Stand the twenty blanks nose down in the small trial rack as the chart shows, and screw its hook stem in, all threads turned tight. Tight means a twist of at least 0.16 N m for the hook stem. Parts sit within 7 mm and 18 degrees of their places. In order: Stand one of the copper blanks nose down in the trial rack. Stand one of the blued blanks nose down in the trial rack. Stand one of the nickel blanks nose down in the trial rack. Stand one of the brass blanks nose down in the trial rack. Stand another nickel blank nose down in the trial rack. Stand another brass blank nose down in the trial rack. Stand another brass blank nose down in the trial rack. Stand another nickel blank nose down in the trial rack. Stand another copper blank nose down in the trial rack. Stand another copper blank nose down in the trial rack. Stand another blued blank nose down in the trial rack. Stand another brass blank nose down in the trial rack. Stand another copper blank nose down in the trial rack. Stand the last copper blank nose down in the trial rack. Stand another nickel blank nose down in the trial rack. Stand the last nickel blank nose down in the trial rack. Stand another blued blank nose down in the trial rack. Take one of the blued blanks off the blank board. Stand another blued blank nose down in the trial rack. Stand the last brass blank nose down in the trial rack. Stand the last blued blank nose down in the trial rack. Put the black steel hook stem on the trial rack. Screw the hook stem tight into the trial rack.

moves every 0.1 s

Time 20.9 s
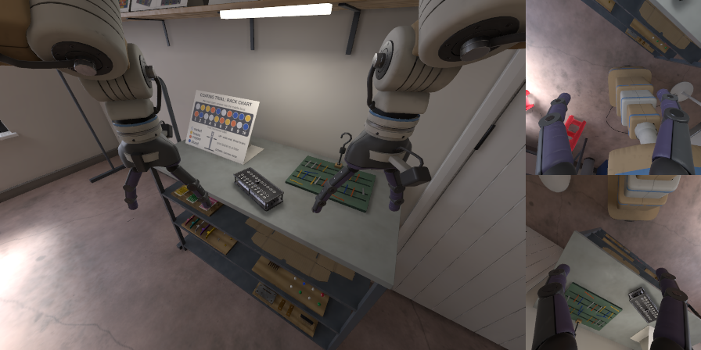C536 R541563313500600500400500496126t500426646i500574647e583485276 L450567319500600500600500504126t500575646i500426647e415488275 E498536

R500499499 L500499499
hold
R499502498499500502500
R499506497498500504500
R499511496496500506500
R498515494494501509500e519521515
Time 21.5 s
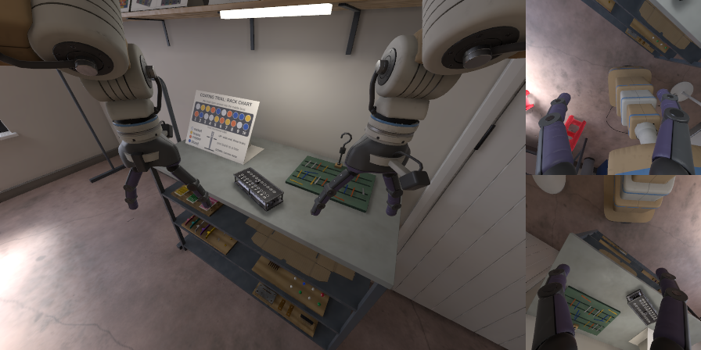C536 R541566313495600496400495496126t500426646i500574647e586488278 L450567319500600500600500504126t500575646i500426647e415488275 E498536

R498519493493502512500e526529517
R499522493492503513500e530534515
R500524492491505515500e534540513
R502525492490507517500e538546509
R506527491490509518500e542551502
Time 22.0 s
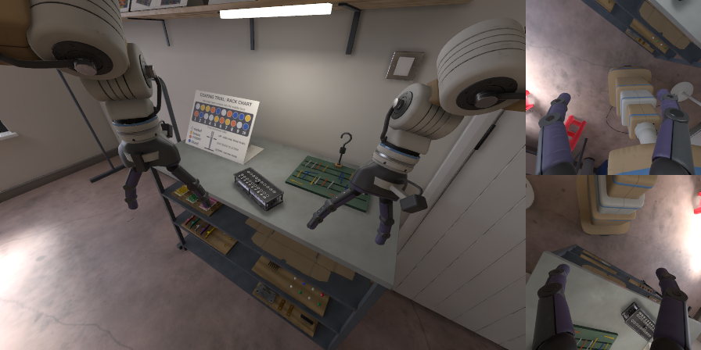C536 R540578309470594482405470506126t500426646i500574647e603506285 L450567319500600500600500504126t500575646i500426647e415488275 E498536

R511529490490512518500e545555493
R516529490491516517500e543556483
R522530490491519515500e543554473
R529530489492521511500e539546464
R536531486492524508500e536539453
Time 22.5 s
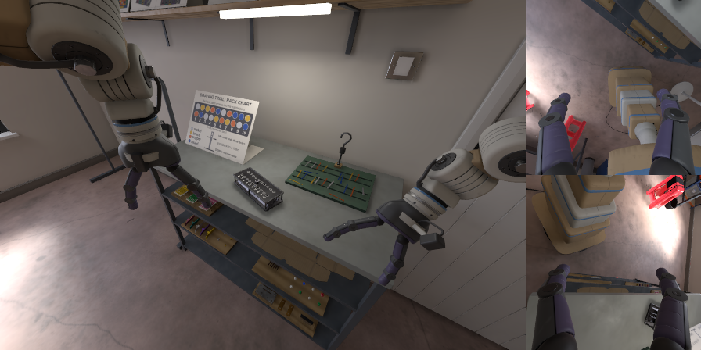C536 R549594304439577482424449540126t500426646i500574647e626534273 L450567319500600500600500504126t500575646i500426647e415488275 E498536

R545533482492526504500e532530444
R552531479493526500500e525518439
R557528474494525495500e519505439
R562525468494525491500e514492438
R563518465494523487500e507479443 Le503501502
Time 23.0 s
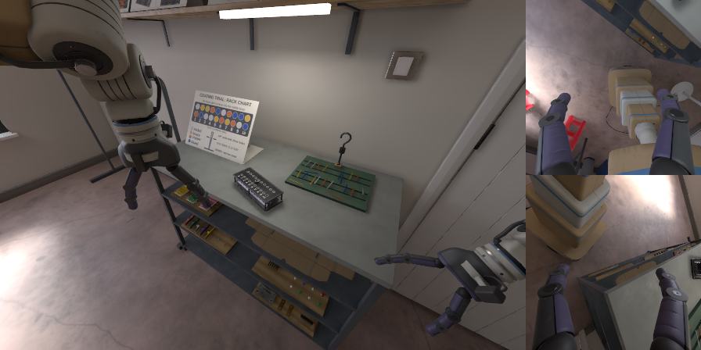C536 R577610293438578503451458576126t500426646i500574647e640541240 L450567319500600499600500504126t500575646i500426647e414489275 E498536

R563512462493521484500e501469451
R560505461493516482500e496463461
R558498461494514480500e491459467
R554491463494511480500e487457477
R547486467494508481500e485457486
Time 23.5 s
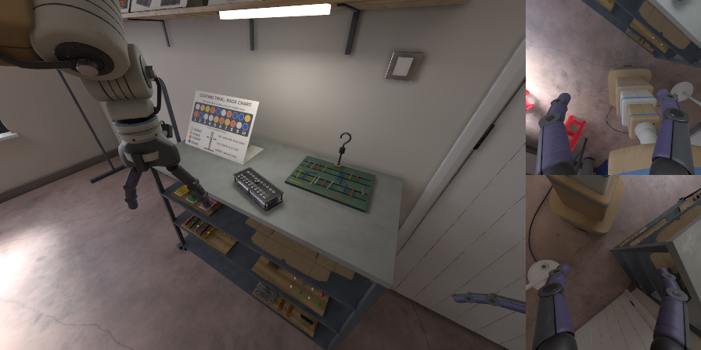C536 R611613274468594509467480592126t500426646i500574647e637520219 L450567319500600499600500504126t500575646i500426647e414489276 E498536

R539484473494505482500e485461494
R533483478495503483500e485466499
R526484482495502486500e486471502
R520486485496501489500e488477504
R513489490497501492500e491483505
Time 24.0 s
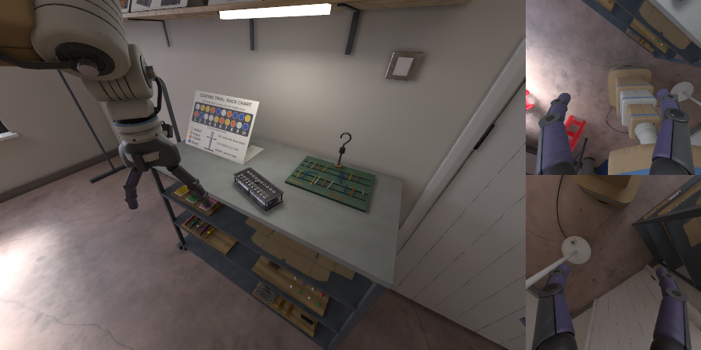C536 R628605263495600502469497595126t500426646i500574647e629503217 L450567319500600499600500504126t500575646i500426647e415489276 E498536

R508492494498500495500
hold
R500498498500500499500
hold
R499498499
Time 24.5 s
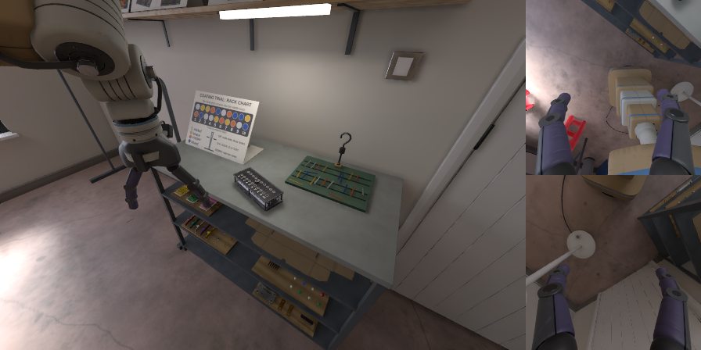C536 R631604262500600500469500595126t500426646i500574647e627500217 L450567319500600499600500504126t500575646i500426647e415489276 E498536

hold
B502501504
B508502513
B516504524
L498500501 B523507536
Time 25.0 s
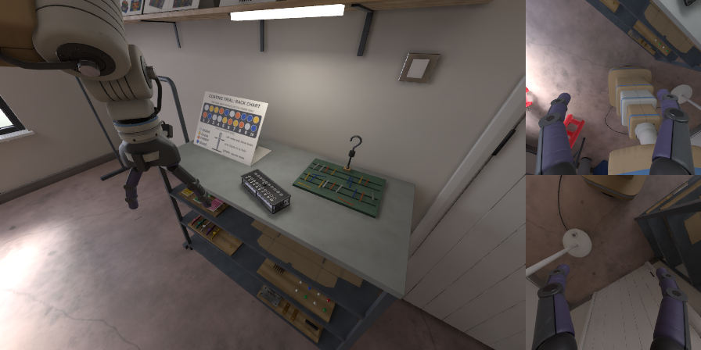C536 R631604262500600500469500595126t500426646i500574647e627500216 L449567320500600500600500504126t500575646i500426647e415489277 E498536

B529510546
B535512556
B540514563
B544515569
B546516574
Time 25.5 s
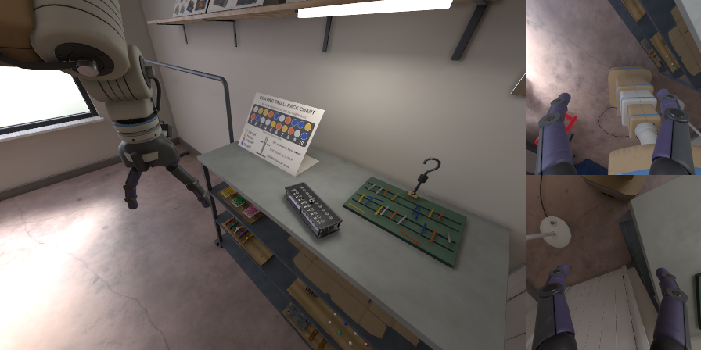C536 R631604262500600500469500595126t500426646i500574647e628500212 L449567319500600499600500504126t500575646i500426647e416489276 E498536

B548517577
B549517578
B546516573
B543516569
B540514564
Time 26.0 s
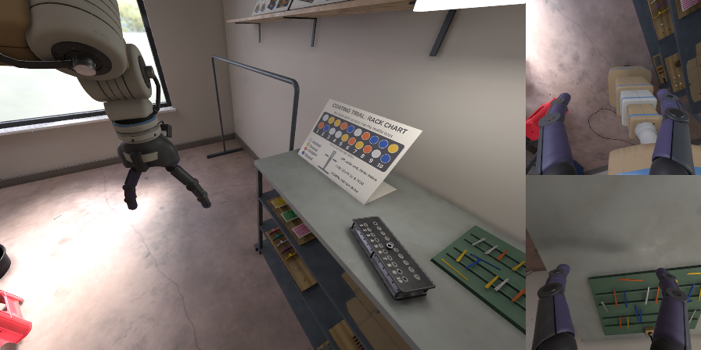C536 R631604261500600500469500595126t500426646i500574647e628500211 L450567319500600500600500504126t500575646i500426647e416489275 E498536

B536512558
B531510548
B525508539
B517505527
B509503515
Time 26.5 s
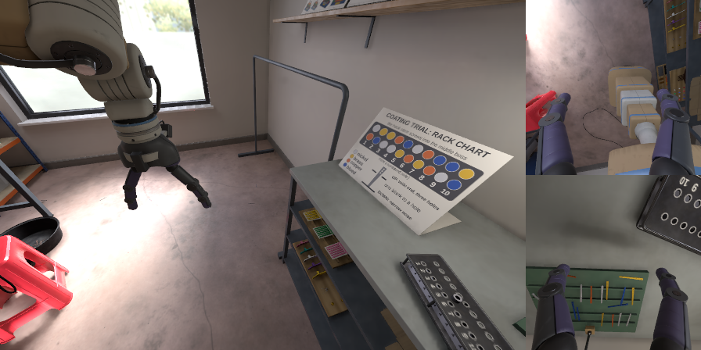C536 R631604261500600500469500595126t500426646i500574647e628500215 L450567319500600499600500504126t500575646i500426647e415488275 E498536

hold
hold
hold
hold
hold
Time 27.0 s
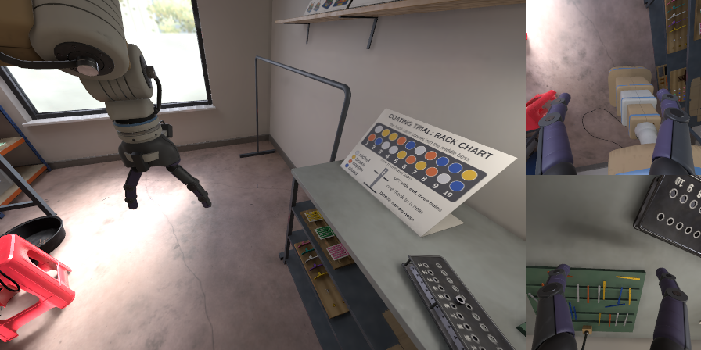C536 R631604262500600500469500595126t500426646i500574647e627500217 L450567319500600499600500504126t500575646i500426647e415489276 E498536

hold
hold
hold
hold
hold
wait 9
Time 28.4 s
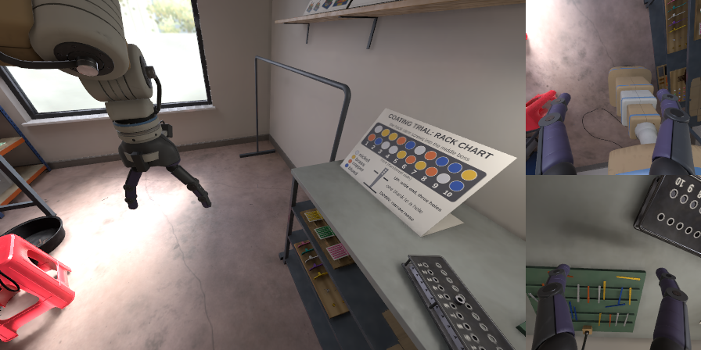C536 R631604262500600500469500595126t500426646i500574647e627500217 L450567319500600499600500504126t500575646i500426647e415489276 E498536

R507497497t500511500i500490500
R516496494t500512500i500488500
R529495490t500511499i500489499
R541494486t500507499i500490499
R549492484500501500500t500506500i500489500
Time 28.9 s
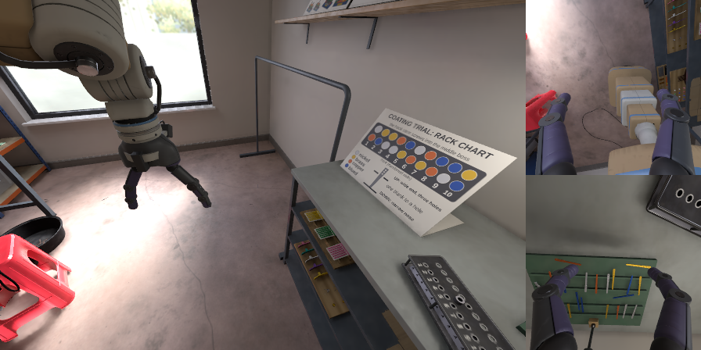C536 R643602258500600500469500595102t500440646i500559647e627500215 L450567319500600499600500504126t500575646i500426647e415489276 E498536

R551492484t500505500i500488500
R545494486t500506500i500488499
R537497487t500507500i500488494
R523499492t500508500i500487489
R512501495t500508500i500487486
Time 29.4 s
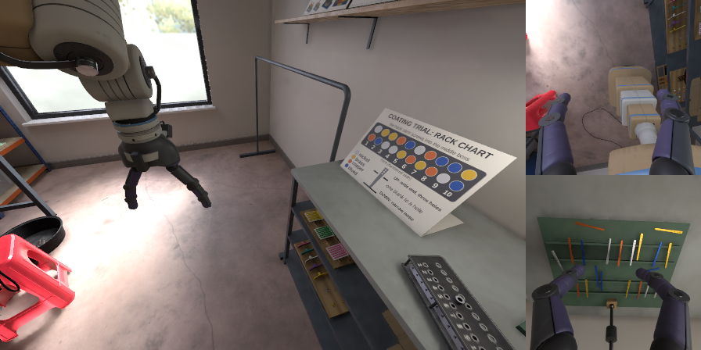C536 R665601252499600500470499595072t500450646i500539641e628502218 L450567319500600499600500504126t500575646i500426647e414489276 E498536

Rt500508497i500489490
R500499499t500508493i500490495
Rt500508490i500491498
Rt500512487i500487499
Rt500510491i500489500
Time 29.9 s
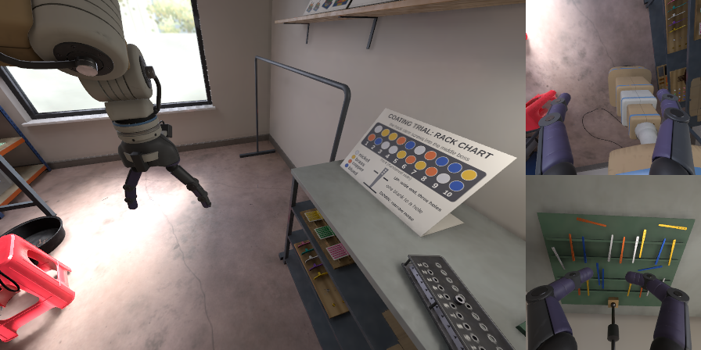C536 R666601252500600500470500595040t500465635i500522631e629502219 L450567319500600499600500504126t500575646i500426647e414489276 E498536

Rt500508495i500495500
Rt500505499i500497500
Rt500505500
R499498498t500507500
R498497498t500507500
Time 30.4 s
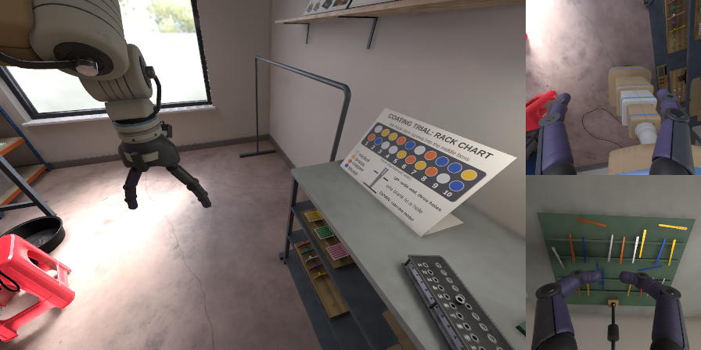C536 R666601252500600500470500595022t500476630i500515631e629502219 L450567319500600499600500504126t500575646i500426647e414489276 E498536

R498497498t500506500
Rt500504500
Rt500501500
Rt500501498i500495498
R499499499500496499500t500501499i500498499
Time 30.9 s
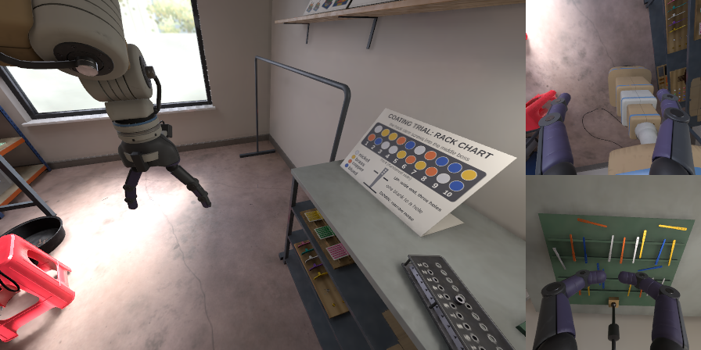C536 R666601251500600500470500595014t500483629i500513630e629502218 L450567319500600499600500504126t500575646i500426647e414489276 E498536

R499499499500489499500t500504498i500494497
R499500500500477500500t500502501i500502501
R500502501500462500500
R500504501500451500500
R499505501500446500500
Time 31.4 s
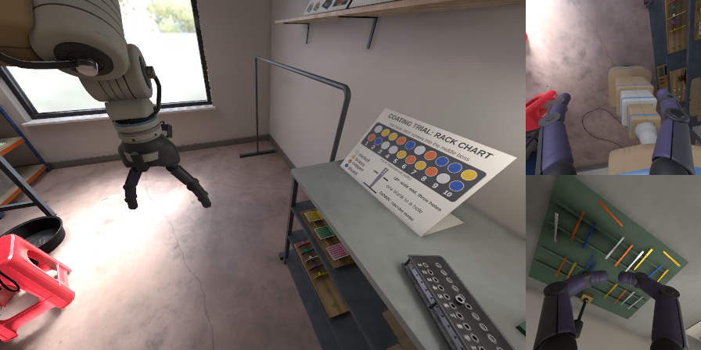C536 R666603252500600500419500559012t500485630i500514630e628500222 L450567319500600500600500504126t500575646i500426647e414489276 E498536

R500506502500443500500
R500507502500443499500
R500508503501443499500
R500508503501443500500
R501509503500443500500
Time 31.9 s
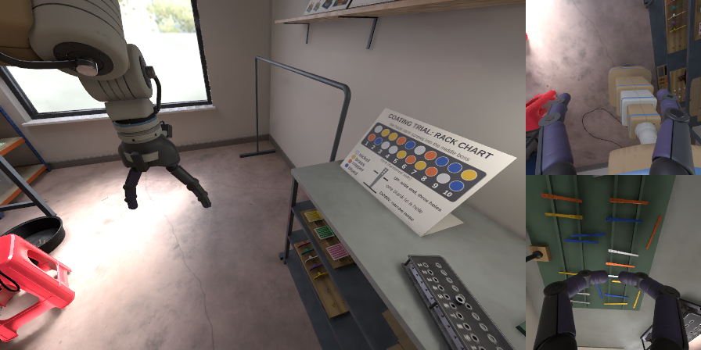C536 R666608254500600500409500458013t500485630i500514630e628499229 L450567319500600500600500504126t500575646i500426647e414489276 E498536

R501510503500444499500
R500511504500442499500
R500510504500443499500e501504521
R500510503500445500500e501505520
R500511503501451500500e502507517
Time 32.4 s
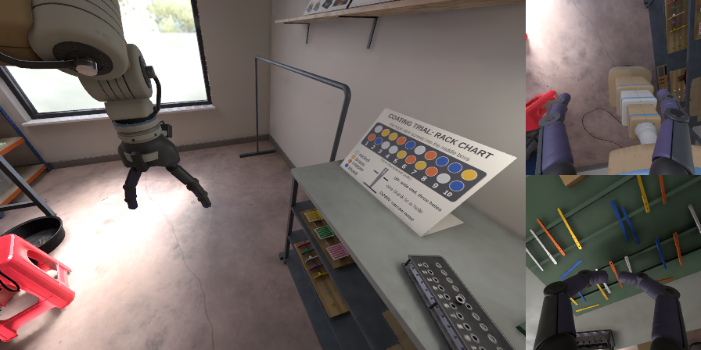C536 R667614256500600499489499401013t500485630i500514630e629501239 L450567319500600500600500504126t500575646i500426647e414489276 E498536

R500510502501460500500e503508513
R500507500500475499500
R500504500500488499500
R499501499501495500500
R499499499
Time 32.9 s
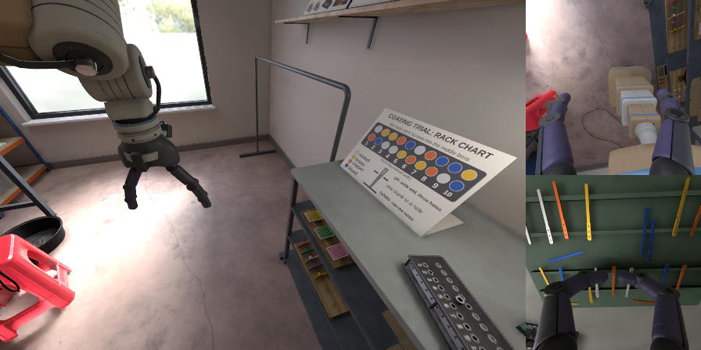C536 R667618257500600500523500403013t500485630i500514630e630504243 L450567319500600499600500504126t500575646i500426647e414489276 E498536

R499499499
hold
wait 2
R498501498
R498504498
R498507498
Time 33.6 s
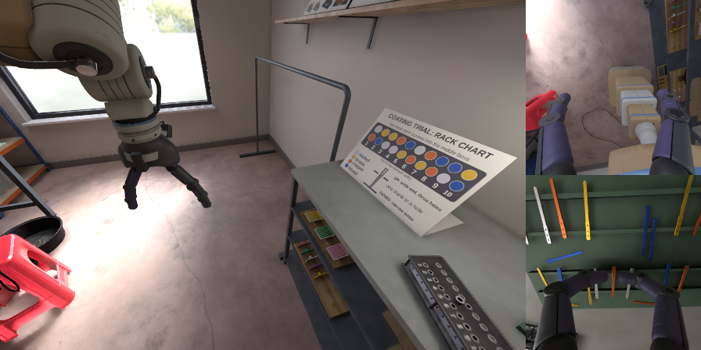C536 R667619257500600500523500403013t500485630i500514630e630505243 L450567319500600499600500504126t500575646i500426647e414489276 E498536

R498508498
R498507498
R499504499
R499503499499500500500
hold
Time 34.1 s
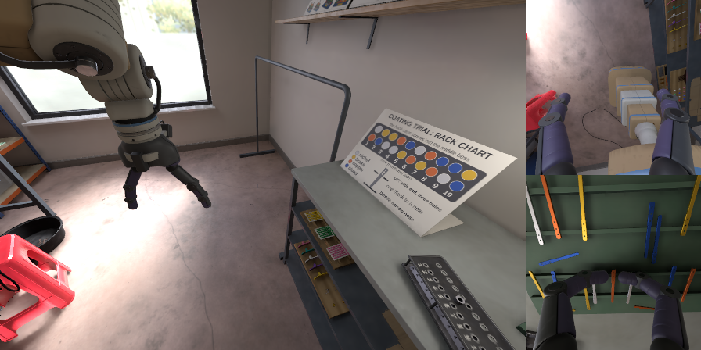C536 R667622257500600500523500403012t500485629i500514630e632507243 L450567319500600500600500504126t500575646i500426647e415489276 E498536

R499502499500500500500t500499501
hold
Rt500499502i500501502
hold
Rt500504502i500497502
